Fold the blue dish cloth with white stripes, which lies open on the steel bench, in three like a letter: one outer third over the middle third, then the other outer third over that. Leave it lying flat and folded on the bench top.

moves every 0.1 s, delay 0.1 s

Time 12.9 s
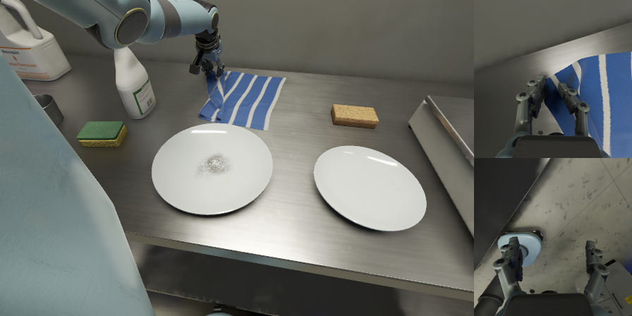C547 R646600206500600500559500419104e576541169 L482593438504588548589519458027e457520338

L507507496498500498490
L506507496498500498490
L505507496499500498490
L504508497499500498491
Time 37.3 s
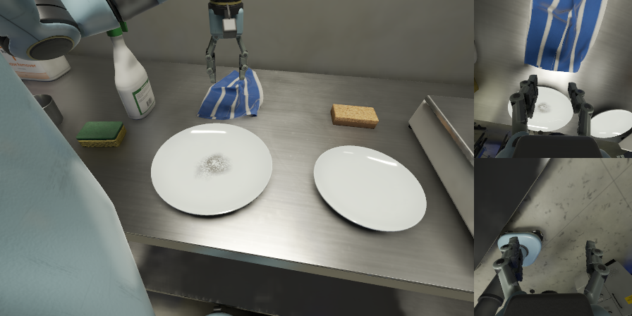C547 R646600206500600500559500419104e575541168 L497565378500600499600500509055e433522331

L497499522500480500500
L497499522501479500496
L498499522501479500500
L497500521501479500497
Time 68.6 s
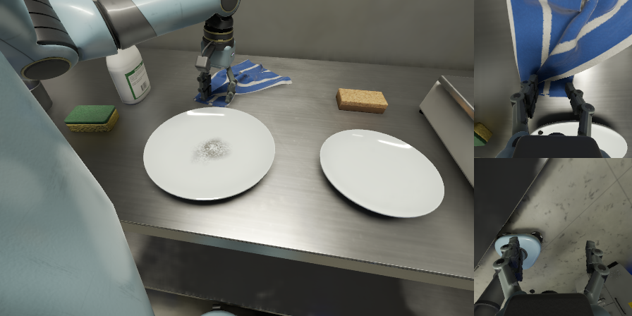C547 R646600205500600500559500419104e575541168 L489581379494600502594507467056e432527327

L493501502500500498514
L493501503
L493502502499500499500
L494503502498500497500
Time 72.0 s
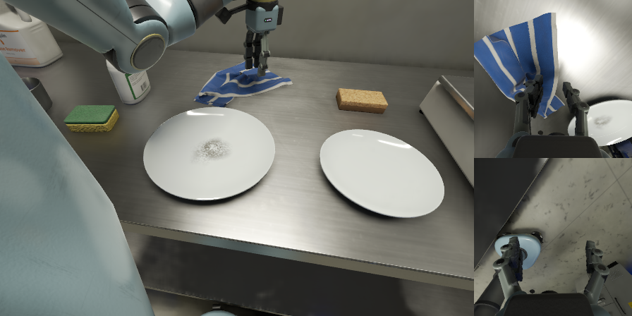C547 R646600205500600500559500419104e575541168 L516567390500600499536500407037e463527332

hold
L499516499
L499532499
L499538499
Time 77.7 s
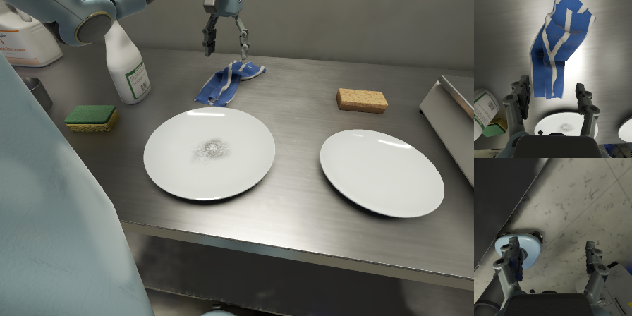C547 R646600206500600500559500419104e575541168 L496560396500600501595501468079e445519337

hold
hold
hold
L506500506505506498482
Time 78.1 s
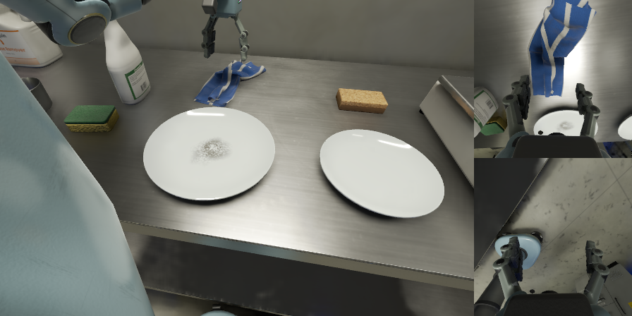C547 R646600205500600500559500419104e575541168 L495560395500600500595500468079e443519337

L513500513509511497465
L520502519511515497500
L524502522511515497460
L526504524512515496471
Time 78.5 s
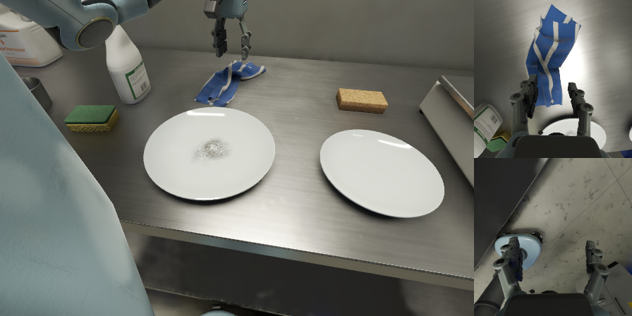C547 R646600205500600500559500419104e575541168 L501561400504599510589501454048e445520337

L526505524512514496472
L525507524512514496500
L525509523512514496500
L524513522513515496500
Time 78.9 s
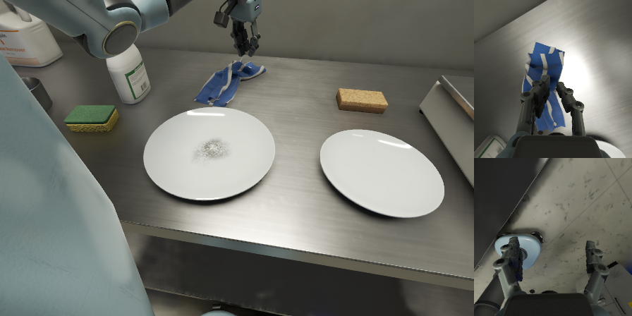C547 R646600205500600500559500419104e575541168 L511563410512596524578505438013e453522336

L521517519513515496500
L515517514512514497500
L508517508511513497500
L503520503508509497500
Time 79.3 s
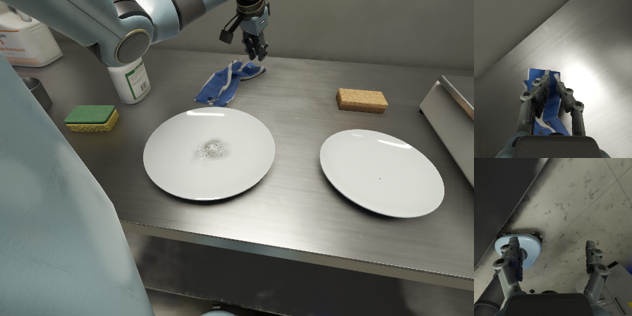C547 R646600205500600500559500419104e575541168 L519570417522591536565513425013e457525334

L500524500
L499523499
L500518500
L499510502500498500500
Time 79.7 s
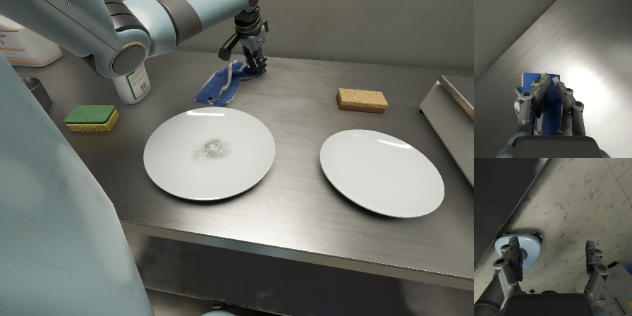C547 R646600205500600500559500419104e575541168 L519579417526588539561516422013e456528331

L499503504500496500500
L498503508500493501500
L497503513500490501500
L496503517500486500500
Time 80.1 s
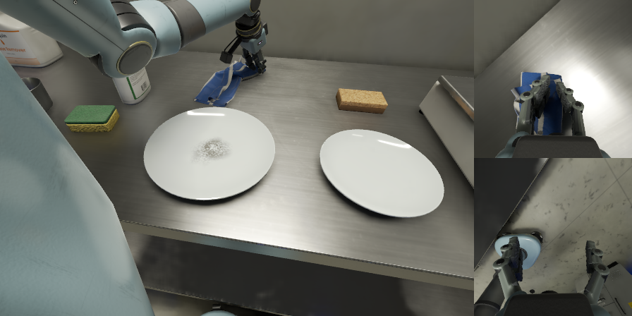C547 R646600206500600500559500419104e575541168 L519580420524588541566516426012e458528331

L495503519500484500500
L493503521500482500500
L491502522500481500500
L490502521500481500500
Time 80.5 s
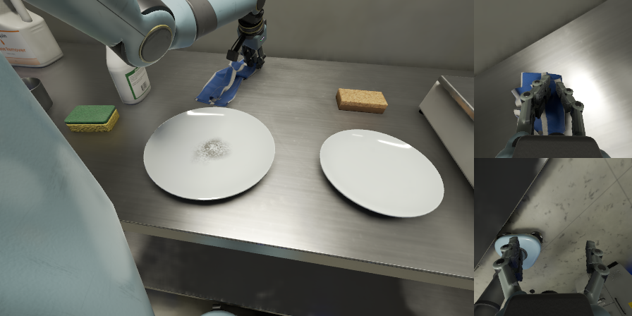C547 R646600206500600500559500419104e575541168 L517580428515588545580516443012e466525334

L490502520500482501500
L490502517500484501500
L491502513500486500500
L493503509500490500500
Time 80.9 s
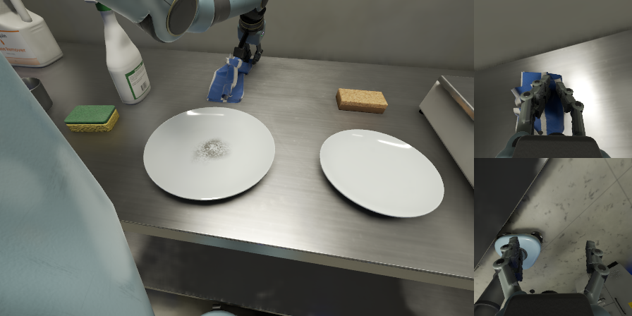C547 R646600206500600500559500419104e575541168 L513580435504588547591516462012e475517338

L494501505500494500500
L496492503500497501500
L497482501500498500518
L498473497497499500500
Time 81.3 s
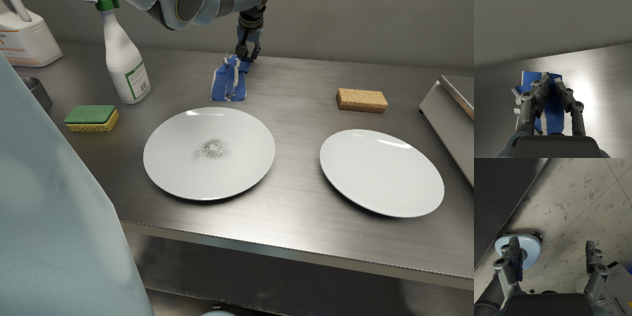C547 R646600205500600500559500419104e575541168 L512578437500588547594516469013e478514339

L496473490494499500532
L491473479490500500500
L486475468487499500526
L482478460486499500500
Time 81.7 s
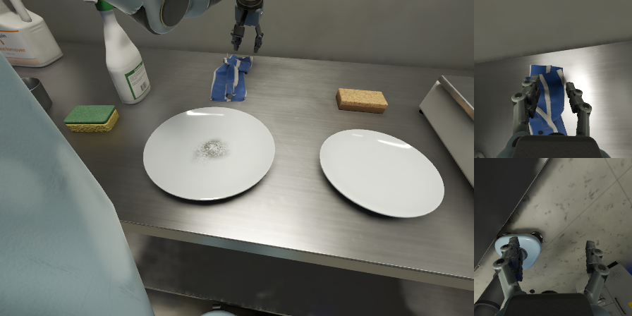C547 R646600205500600500559500419104e575541168 L509567431500592538594513469050e472515339

L480483457485499500525
L480488455485500500500
L480490454485500500500
L479494453485499500500
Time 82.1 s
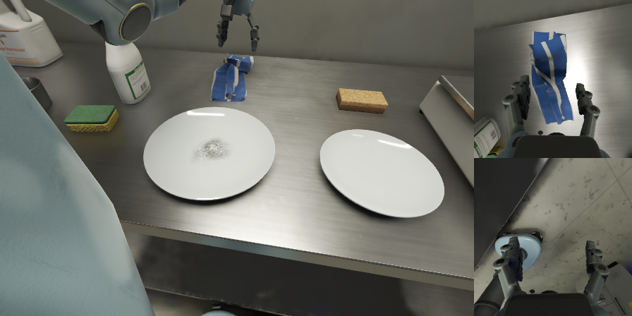C547 R646600205500600500559500419104e575541168 L502561414500598521594507467079e458519339

L479496455485499500500
L483499463487500500500
L488501472490500500500
L494502484
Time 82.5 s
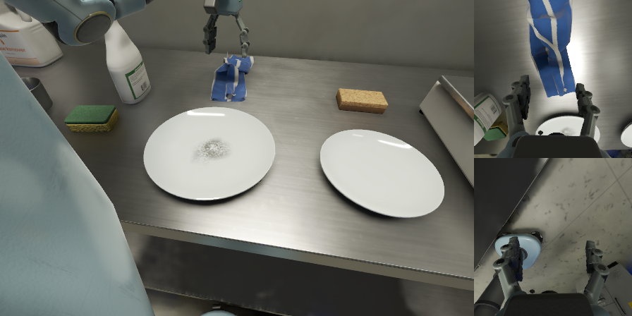C547 R646600205500600500559500419104e575541168 L495560398500600504594502467079e444519337

L497501494497499500500
hold
L499500500499500500500
hold
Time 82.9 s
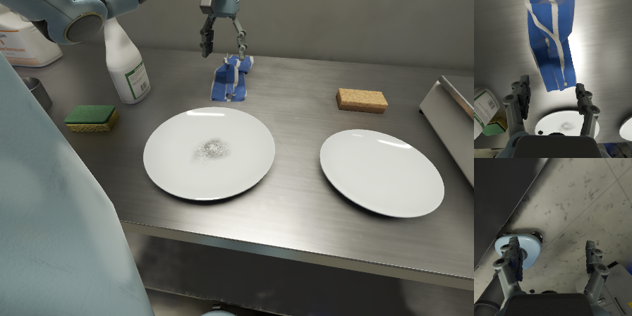C547 R646600205500600500559500419104e575541168 L494560395500600500595500468079e441518337

L500499500500504500495
L502497503500512499500
L504495505500518500490
L505496508499520500500
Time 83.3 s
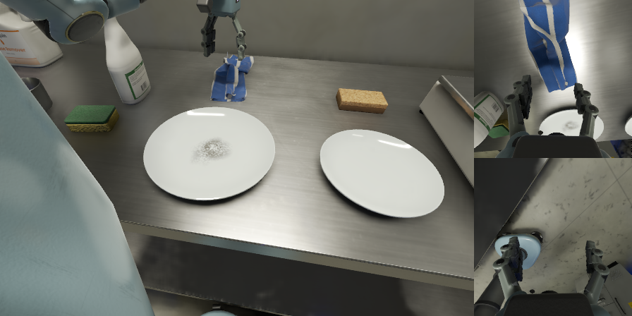C547 R646600205500600500559500419104e575541168 L495560396500600500591500458072e442518337

L506496509500520500494
L506497510500520500500
L506497510500520500494
L506498510500520500500
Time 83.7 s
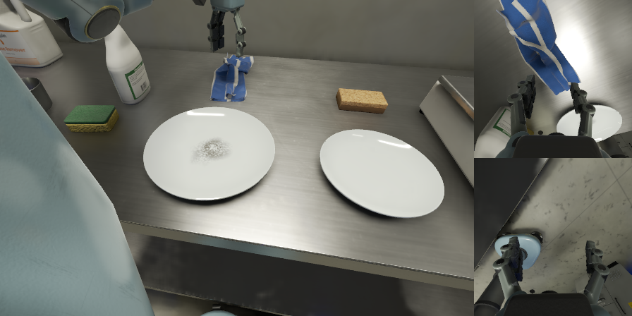C547 R646600205500600500559500419104e575541168 L497558400500600500576500435061e447518339

L506498510500520500494
L506498510501520500500
L507498510500520500495
L507499510500520500500
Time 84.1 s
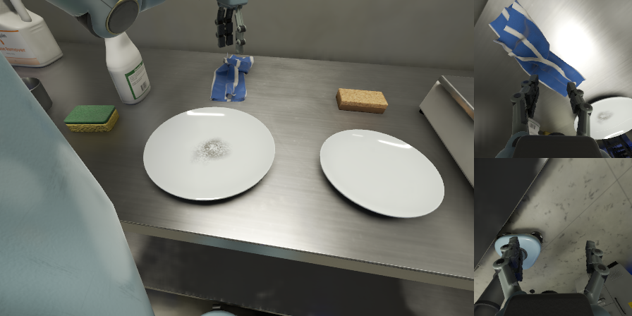C547 R646600205500600500559500419104e575541168 L500558404500600500555500416050e454517340

L506499510500520500500
L506499510501520500500
L506499510501520500500
L506499510501520500500
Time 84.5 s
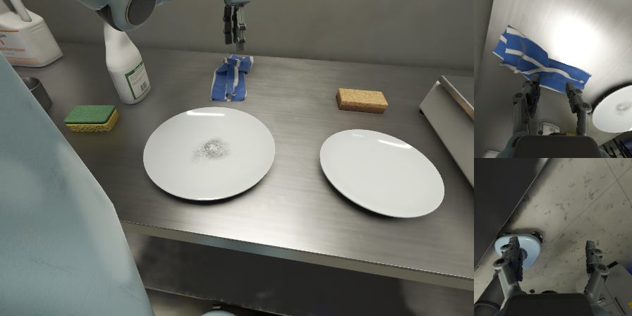C547 R646600205500600500559500419104e575541168 L502558408500600499530499405047e460515341

L507499510500520500497
L506499510500520500500
L506500509500520500500
L504501507501520500500
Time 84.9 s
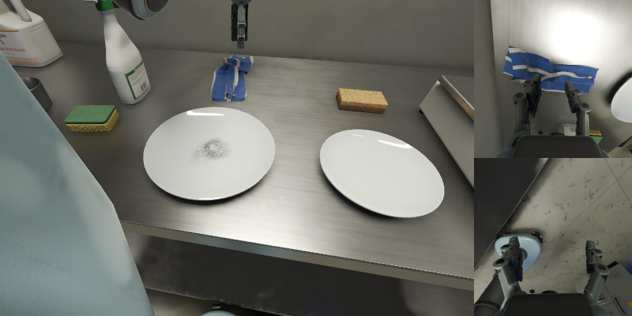C547 R646600205500600500559500419104e575541168 L505557412500600499502499400044e467511343

L503501504501516500500
hold
L500499501500502500500
hold
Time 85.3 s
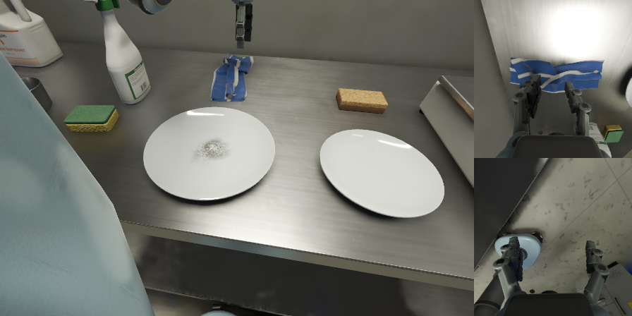C547 R646600205500600500559500419104e575541168 L506558414500600500484500401044e470510343

hold
L499501499
R500505499e500505500 L499505499e499507500
R500512499e500513500 L499512500e499513500
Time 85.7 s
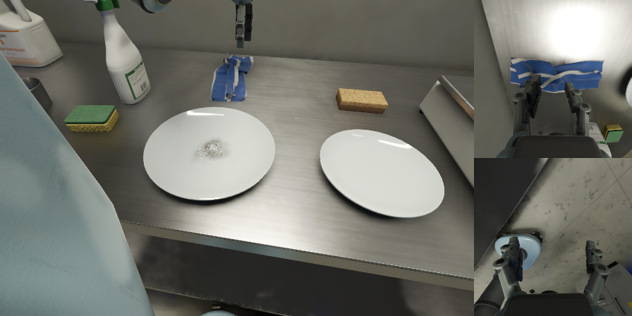C547 R646600205500600500559500419104e575541168 L506558414500600500485500401044e470509343

R499517500e500519499 L500517500e500519500
R500515500e500517500 L500515500e500517500
R500508500e500509500 L500507500
hold
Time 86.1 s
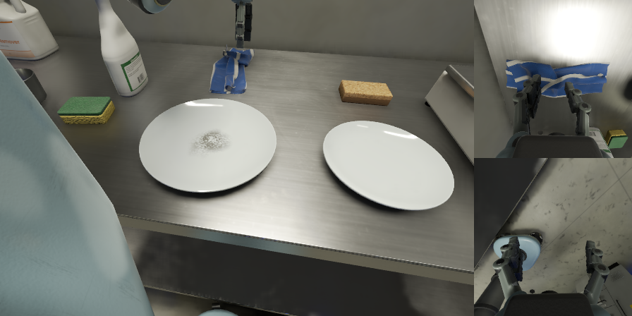C547 R646600205500600500559500419104e575540168 L505558414500600500485500401044e469509343

hold
hold
hold
L502508500500502500504
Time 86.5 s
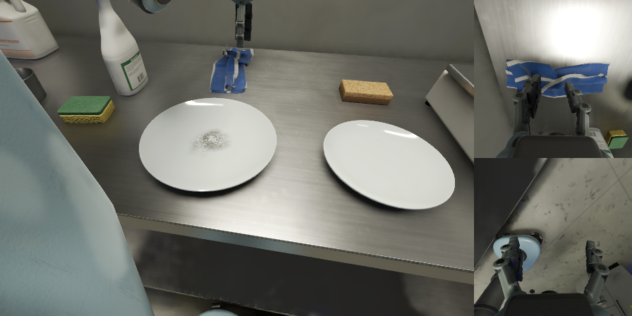C547 R646600205500600500559500419104e575541168 L506558414500600500485500401044e470510343

L503516501500504500505
L503520501500506500500
L502519500500505500500
L501524499
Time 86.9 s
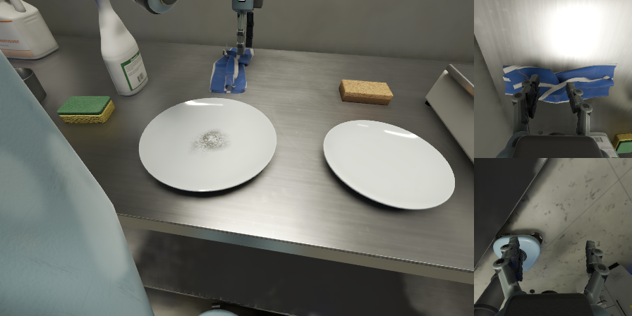C547 R646600205500600500559500419104e575541168 L507564414500600499479499402049e471510343

L500529499
L499528500
L500521500501500499511
L499511498
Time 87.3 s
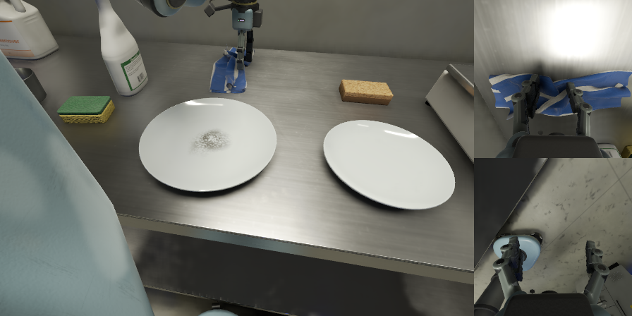C547 R646600205500600500559500419104e575541168 L507574414500600499478499402049e474510342

L498506496500500500521
L498506495
L498505494499500500512
L497505492
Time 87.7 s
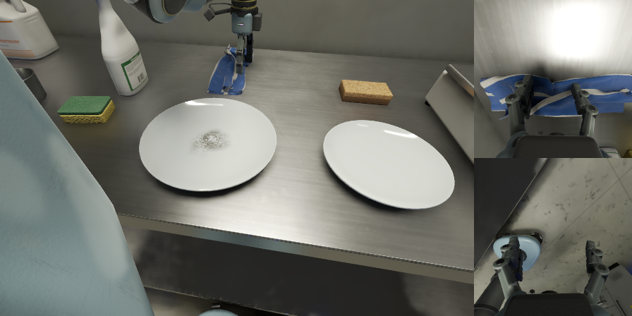C547 R646600205500600500559500419104e575541168 L506575413500600500478500402072e473512342

L497506492499500500514
L497506492
L497506492499500501514
L497506492
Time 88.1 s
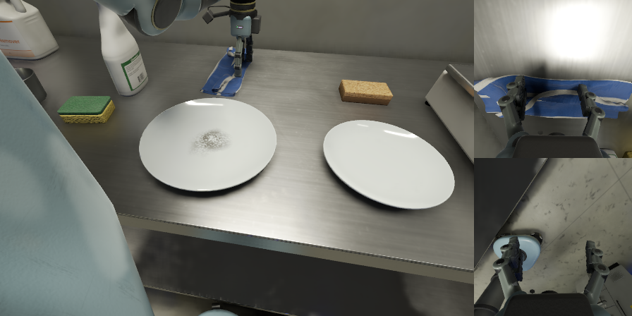C547 R646600205500600500559500419104e575541168 L506576411501600501478501403093e469516340

L497506493
L497505494499500500500
L497504495
L498493497
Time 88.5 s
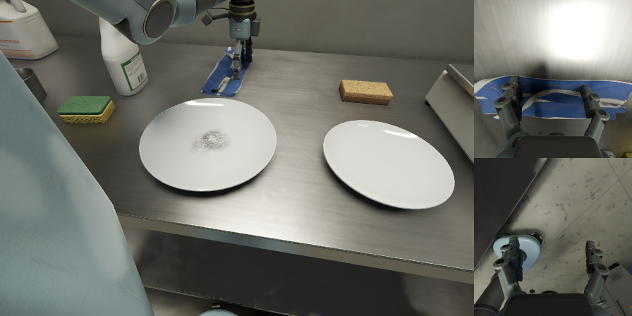C547 R646600205500600500559500419104e575541168 L505577409500600501478501403101e466518339

L498482498
L499474500
L499473499
L499471500
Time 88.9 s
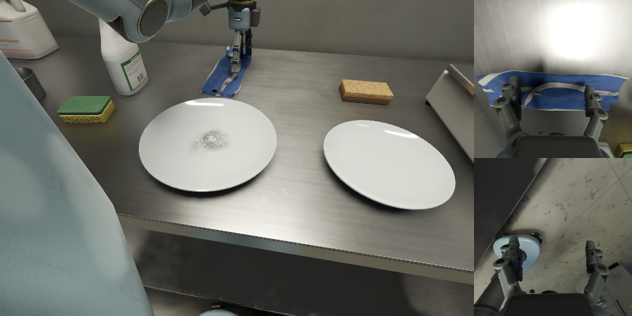C547 R646600205500600500559500419104e575541168 L505570408500600500478500403102e464518339

L497468501
L496472501
L495481500
L496491500
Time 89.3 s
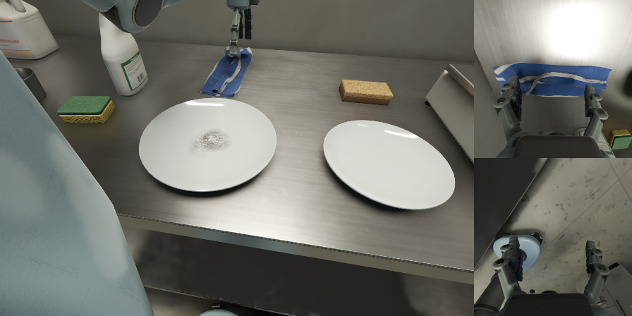C547 R646600205500600500559500419104e575541168 L504559408500600500478500403102e463515341

hold
hold
L500500499
hold
L500500499501496500486
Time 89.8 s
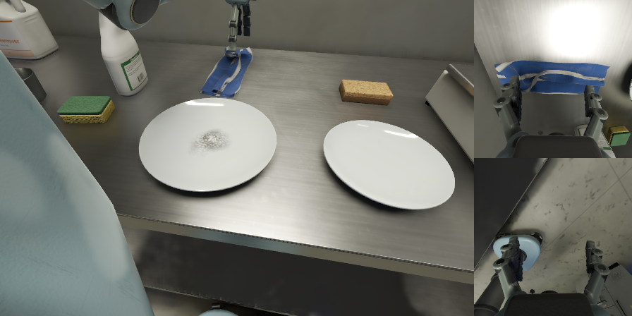C547 R646600205500600500559500419104e575541168 L503557408500600500478500403102e462514341

L500501499501488501500
L500503498502482501471
L501504497502480501500
L501505496502480501474
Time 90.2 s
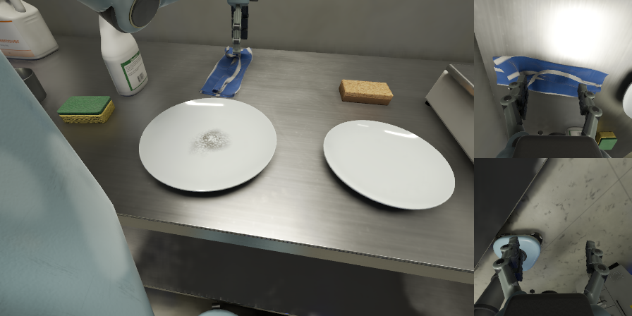C547 R646600205500600500559500419104e575541168 L503558408499600502494501400078e461515341

L501504496502480501500
L501504496502480501478
L501504496502480502500
L501505496502480502477
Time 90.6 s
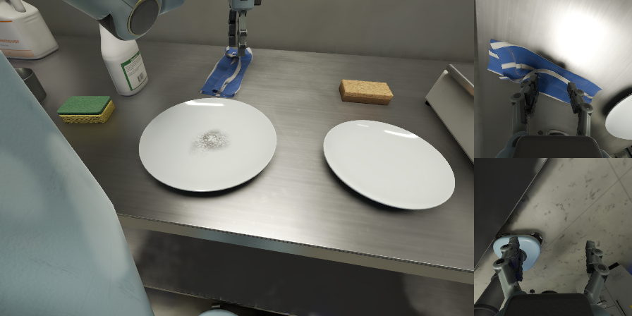C547 R646600205500600500559500419104e575541168 L504560406497600504522504403047e461517340

L501505496502480501500
L501505496503480501477
L500504496503480501500
L501504496502480501482
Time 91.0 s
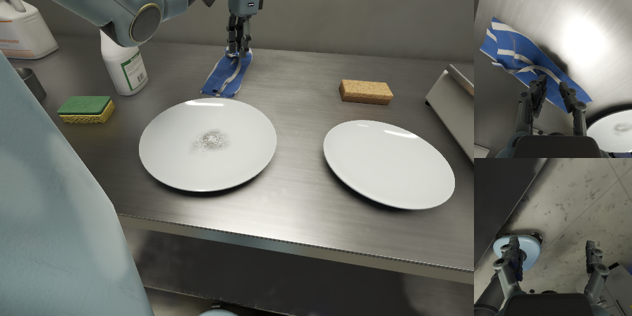C547 R646600205500600500559500419104e575541168 L504562405493600506548508413018e462519338

L501505497502480501500
L501505497502480502500
L500505496502480502500
L500505496502479501500
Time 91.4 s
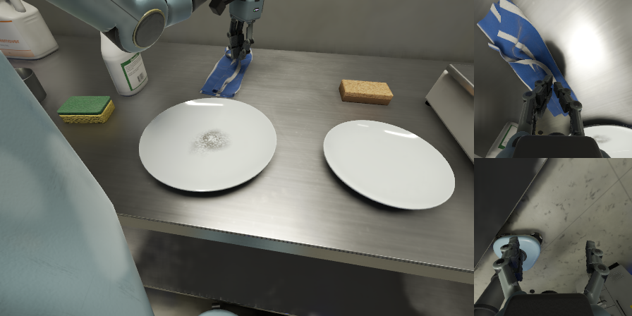C547 R646600205500600500559500419104e575541168 L505564404490599506570511430003e463521337

L500505497502479501500
L500505497502480501500
L501505497502480501500
L500505497502480501500
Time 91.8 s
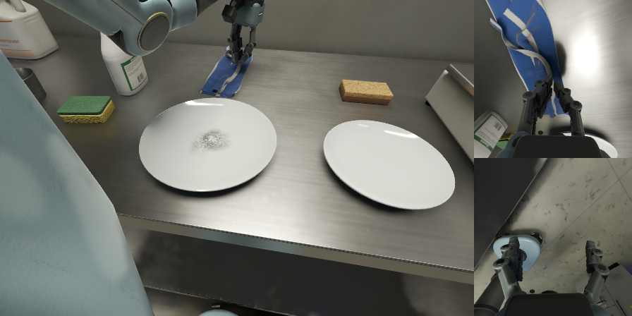C547 R646600205500600500559500419104e575541168 L505566403487599505587514453003e465522336

L500504499502480502500
L499506500502484502500
L500513500
L500518499
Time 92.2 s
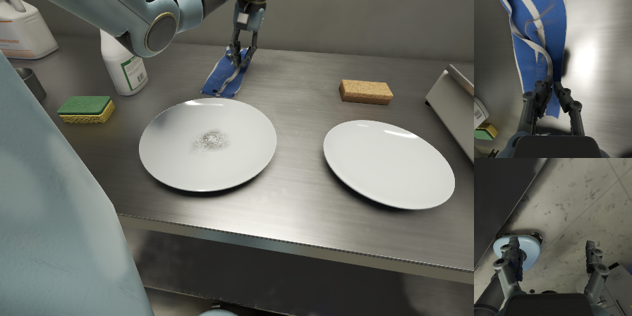C547 R646600205500600500559500419104e575541168 L505569402484599504596517476003e467522336

L500518499
L499512500500500499512
L497506501
L494503501500500498523
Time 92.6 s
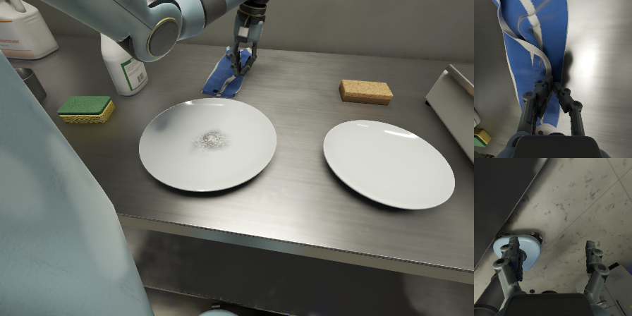C547 R646600205500600500559500419104e575541168 L505575402484599504596516476005e468523335

L492502502499500496500
L491501502498500495513
L491501502498500495500
L491501502499500496514
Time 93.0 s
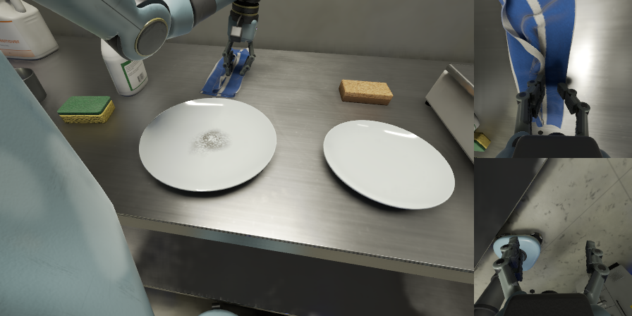C547 R646600205500600500559500419104e575541168 L502575403489599503597511476034e464523335

L491501502499500497500
L491501501500500497513
L492501501
L492501502500501498513
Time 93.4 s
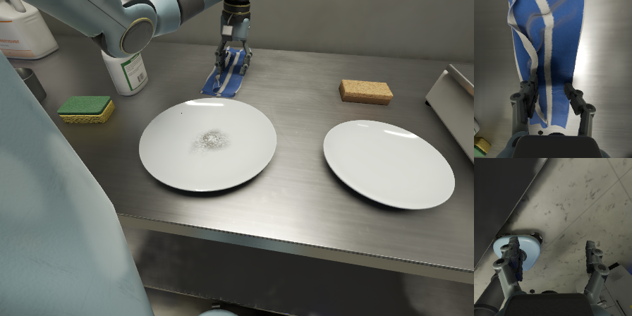C547 R646600205500600500559500419104e575541168 L499575403494600502597506476057e459522336

L492502502
L492503502499500499514
L491503501
L493503501499500498500
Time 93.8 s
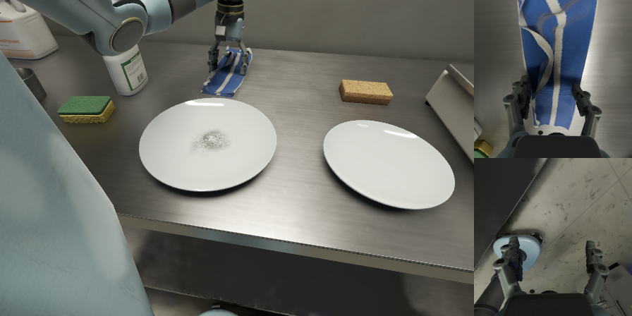C547 R646600205500600500559500419104e575541168 L496575404496600501597504476081e455522336

L494504501499500496500
L496499501499500496500
L497490500
L499479498
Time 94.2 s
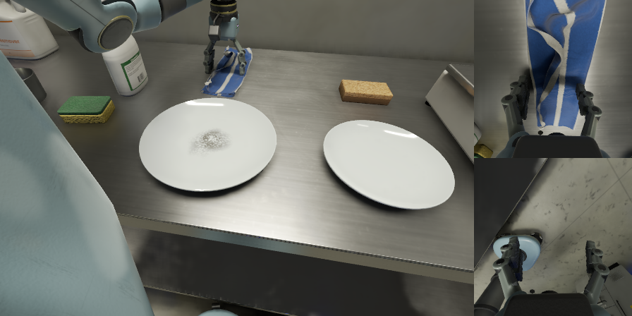C547 R646600205500600500559500419104e575541168 L494575405501600500597499476083e452521337

L500471494
L500466485
L501464473
L500467468
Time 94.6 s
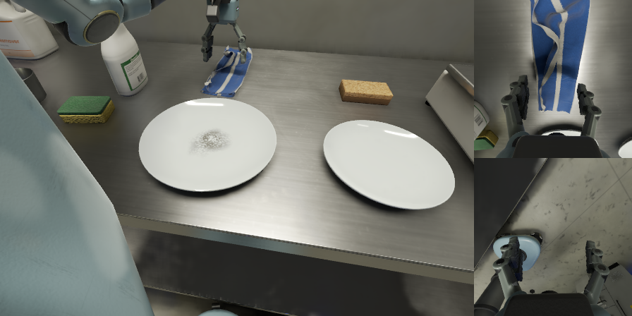C547 R646600205500600500559500419104e575541168 L494564401500600501597500476083e447519338

L500476469
L500487478
hold
L500499497
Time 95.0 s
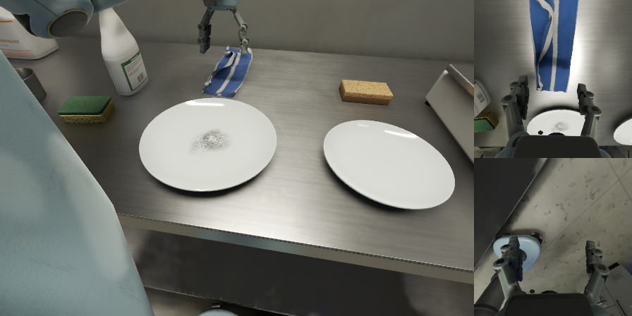C547 R646600205500600500559500419104e575541168 L494555390500600501597500476083e437516337

hold
hold
L499498511502500500491
L499497523505500501482
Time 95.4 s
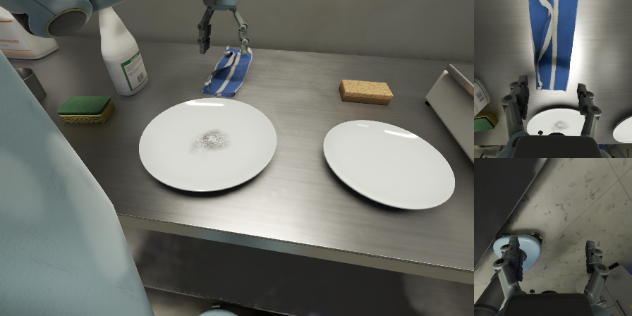C547 R646600205500600500559500419104e575541168 L494556390500600500597500476083e437516337

L499497537508500501500
L499498544510500501485
L498498548512500501500
L498499548512500501496
